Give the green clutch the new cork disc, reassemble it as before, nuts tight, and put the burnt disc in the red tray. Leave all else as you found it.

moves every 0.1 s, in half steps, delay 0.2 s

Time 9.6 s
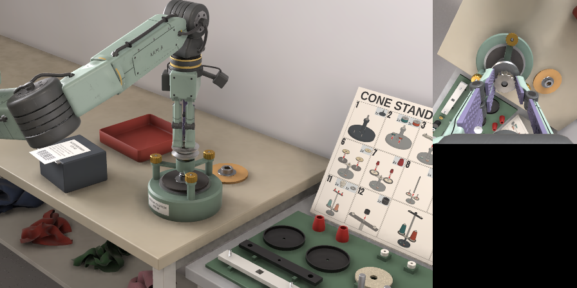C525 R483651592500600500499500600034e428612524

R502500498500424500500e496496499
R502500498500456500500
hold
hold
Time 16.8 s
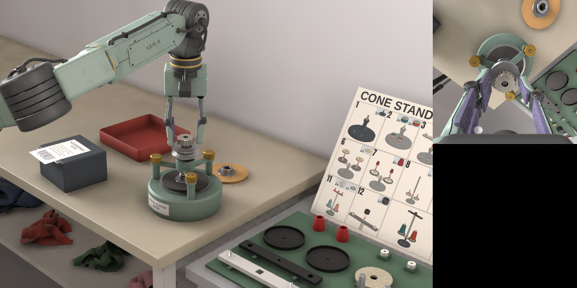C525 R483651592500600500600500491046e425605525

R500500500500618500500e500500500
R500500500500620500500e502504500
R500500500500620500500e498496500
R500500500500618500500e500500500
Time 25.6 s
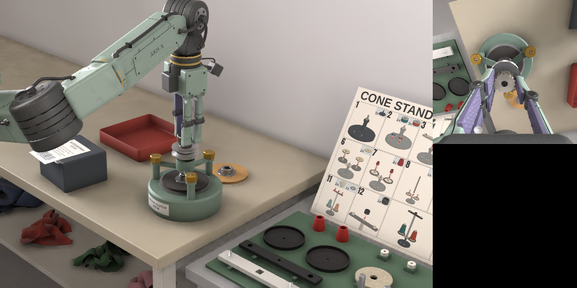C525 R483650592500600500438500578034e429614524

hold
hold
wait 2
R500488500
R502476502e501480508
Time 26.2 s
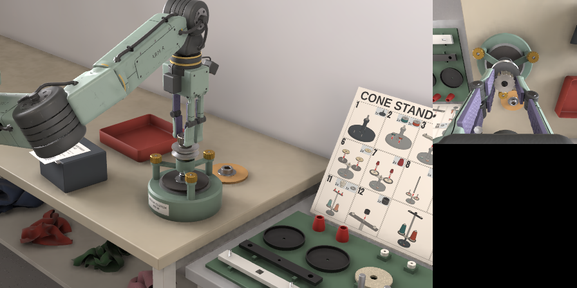C525 R483650592500600500428500570034e430617524

R511464511500506500500e508472517
R527464523500514500500e520468532
R552476542500524500500e541472551
R572490557498532500500e555478568
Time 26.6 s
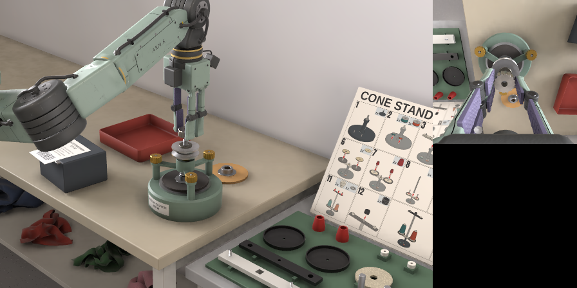C525 R484645592500600500429500571034e430613526

R585498568498542498500e561482581
R592500575500552498500e560482593
R594500577500558498500e555484600
R596500577499562496500e552490608
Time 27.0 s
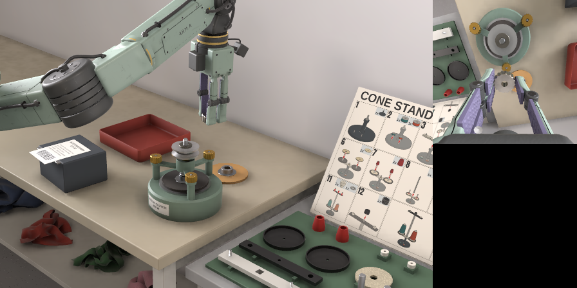C525 R498642604499600500448500585034e441608540

R594506575499564496500e547498613
R590514573499564496500e541508618
R577536565499564496500e533520601
R561560551499566496500e526530575
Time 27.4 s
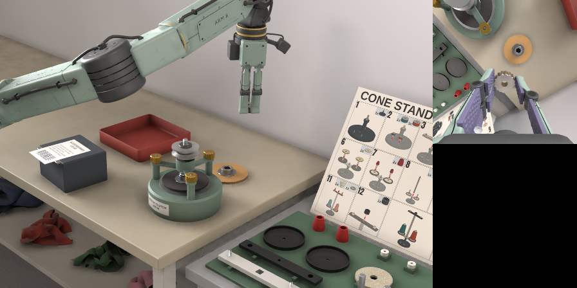C525 R519642620499600500490500599034e453606564

R540582529499564496500e520538534
R520592514500560498500e512540498
R509598505502556498500e512540480
R502598502502548500500e507542475
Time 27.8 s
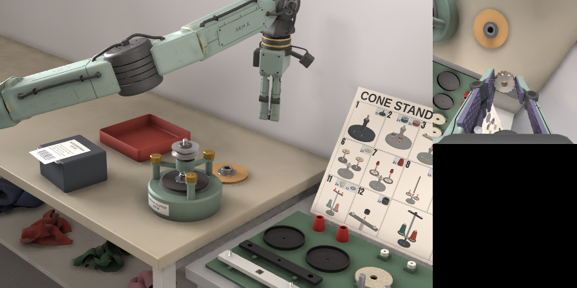C525 R532654631500600500536501593034e459612581

R500596500500538500500e505540479
R500590498500528500500
R500568500500516500500
R500546500500508500500
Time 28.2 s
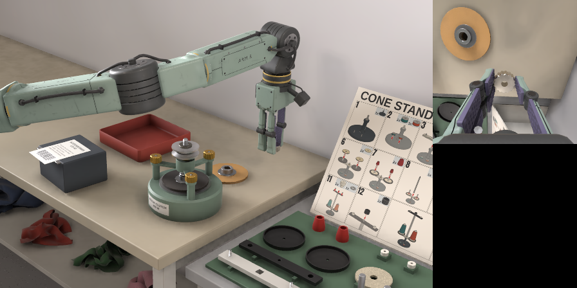C525 R533675631500600500567500574034e461621577

R500528500
R500516498
R500508498
R500502500
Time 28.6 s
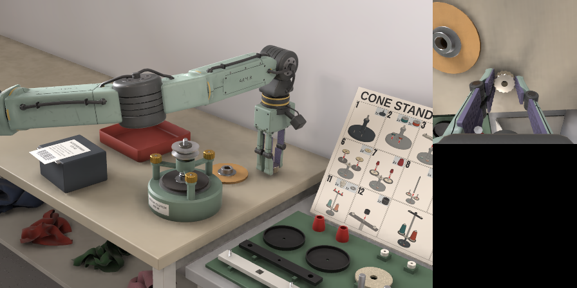C525 R533686632500600500573500569034e462627576

hold
hold
R500502500500500500514
hold
hold
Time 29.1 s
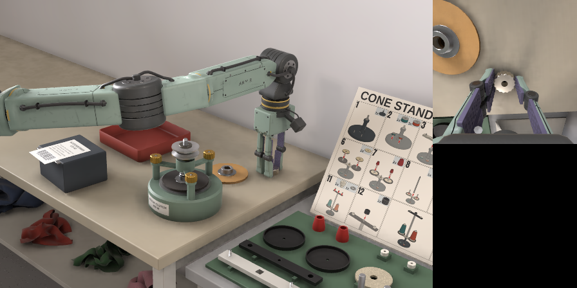C525 R533687631500600500573500569034e462627575

hold
hold
hold
R500492500
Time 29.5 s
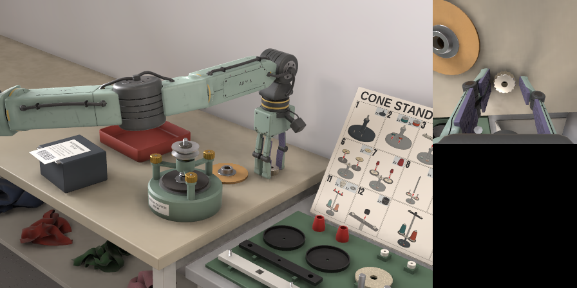C525 R533687631500600500573500569048e462628575

R500478500
R500454500500502500500
R500428500500506500500e495462511
R500402500500512500524e492448517
R500382500500522500500e489442524
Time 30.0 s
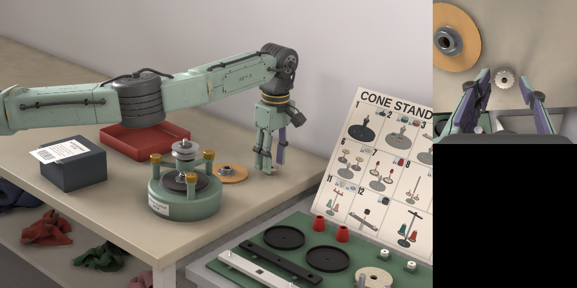C525 R533682631500600500573500568048e462625576

R494382497500530500500e489444522
R482384488500538500500e483442506
R462404471500546500500e476446467
R439428449500554500500e466450426
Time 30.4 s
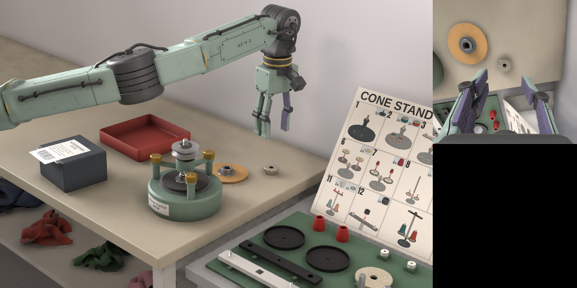C525 R533662631500600500581500559056e460614579

R421460435500556502500e455458397
R410484425500556502500
R406498423500554502500e447496382
R401502420501556504500e449524383
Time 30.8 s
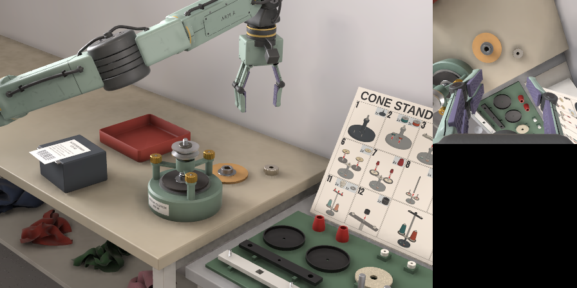C525 R523644623501600500596499527072e452603565

R401502420501556504500e442524392
R403502421501552504500e429506404
R412504428501544504500e425496421
R428510441501534504500e437506435
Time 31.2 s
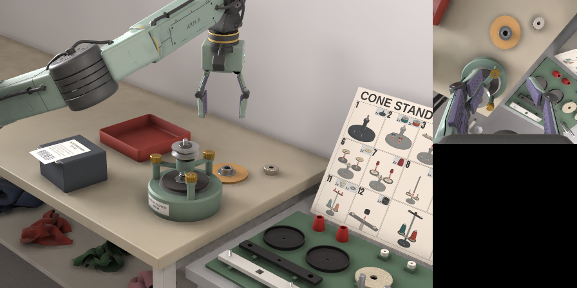C525 R500643605501600500598499481072e440604541

R451520460500524502500e460518455
R473528481500516502500e483520474
R489526493500510502500
hold
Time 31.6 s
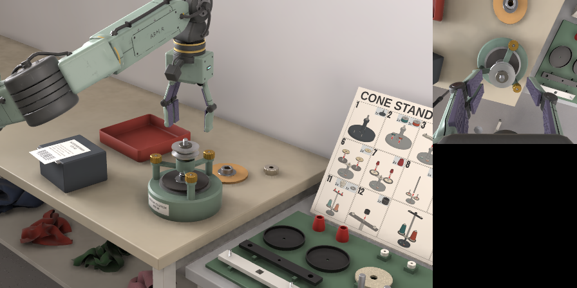C525 R485644593501600500590499456072e426605526

hold
hold
R500512500
R500524500
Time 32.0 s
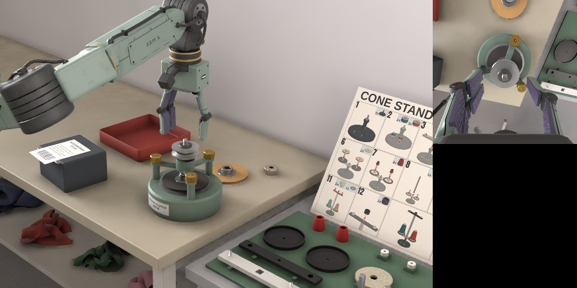C525 R483648592501600500588500452072e426607525

R500534500
R500540500
R500536500e501512496
R500526500500500500476
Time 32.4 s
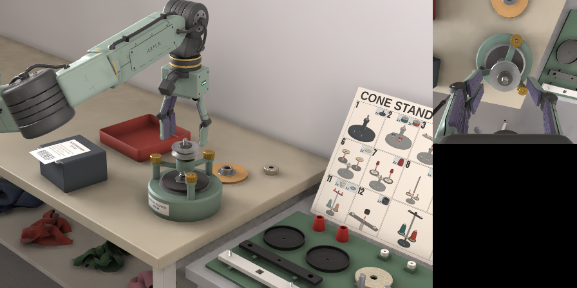C525 R483652592500600500588500452072e426609524

R500512498
hold
hold
hold
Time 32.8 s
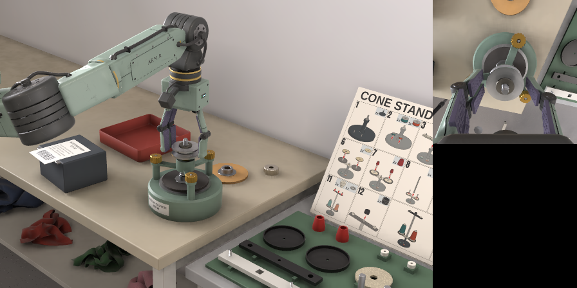C525 R483658592500600500588500452067e426611523

hold
hold
hold
R500498502
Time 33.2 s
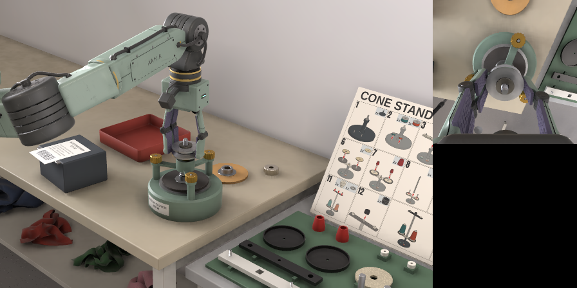C525 R483658591500600500588500452057e426611523

R500486500
R500472500
R500458500
R500448502e500474512
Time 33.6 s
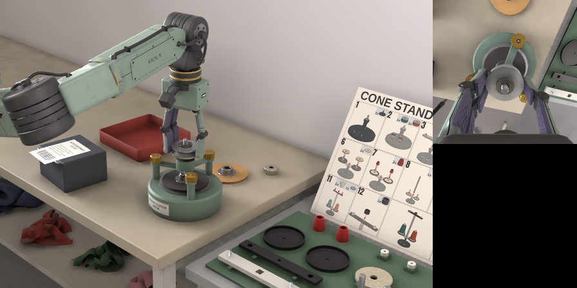C525 R483657592500600500588500452056e426611523

R502444514500502500500e504468520
R500452530500504500500e514468529
R504472560500508500500e535484540
R505488588500512500500e557502553
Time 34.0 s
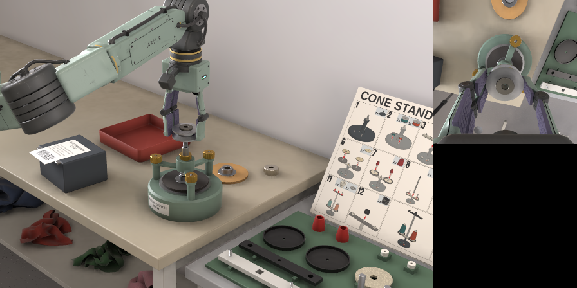C525 R484646593500600500588500452056e426606526

R506498608500518500500e565500568
R507500616500522500500e560492577
R507500618500524500500e565506585
R505500622502528500500
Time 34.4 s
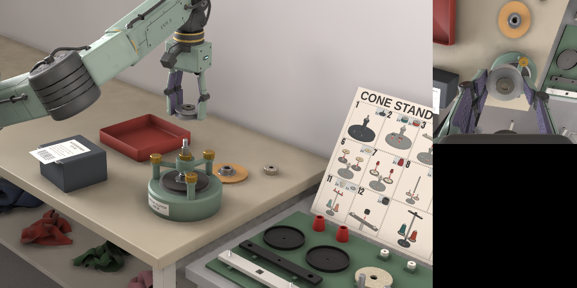C525 R485643610500600500583500444056e437604537

R505502622502528500500
R505498620502528498500
R507498620500528498500e529484603
R507500620500528498500e521484606
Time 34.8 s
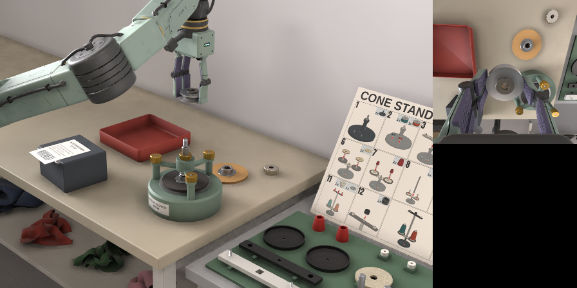C525 R486643636499600500570500429056e449604557

R507500618502528498500e515488605
R507500620502528498500e510494610
R507504620502530498500e507502616
R507514616502528498500e502510613
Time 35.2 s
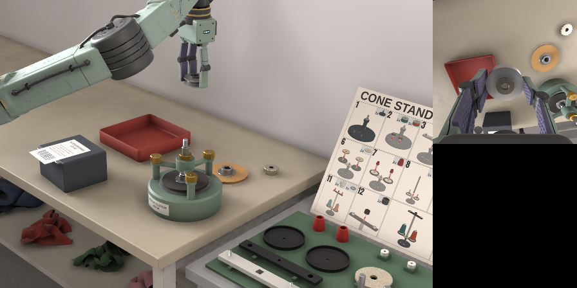C525 R487643662499600499554500416056e455601580

R507536600502528498500e500520593
R506558578502528498500e503528568
R506580548502528498500e508534533
R505592524502528500500e513536508
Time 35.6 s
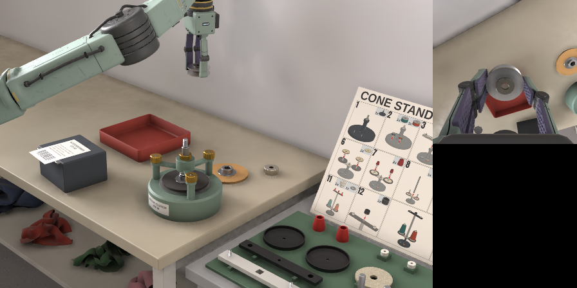C525 R488646686499600499535500406056e455603604

R503598506502526500500
R502596500502522500500
R502594498500516500500
R502586498500512500500e511534495
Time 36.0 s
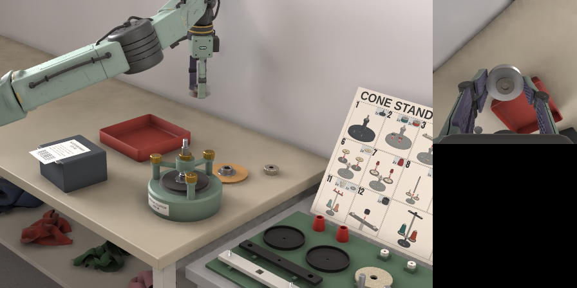C525 R489665693500600500515500401056e458611609

R500568500e507526495
R500542500502502500500e505518495
R500526500500502500500e502512498
R500518498e502508500
